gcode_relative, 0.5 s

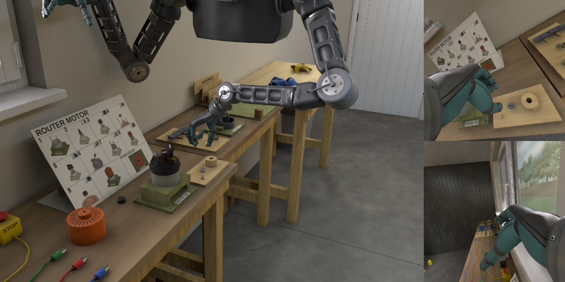R 475 -318 1426, 56 55 -62, 83 -40 39, 96, tips 15 -12 123, 21 106 124, 4 106 125, -13 107 122. L 193 -52 972, 0 1 -100, -26 97 1, 34, tips 15 -22 124, 24 -71 126, 6 -71 125, -10 -41 66. Base. Camera 1327 596 1548, -81 -43 -40, -47 88 -1

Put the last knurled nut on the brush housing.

T2 G91 G1 X0.2 Y-0.2 Z-58.1 A0.0 B0.0 C0.0 S34.1
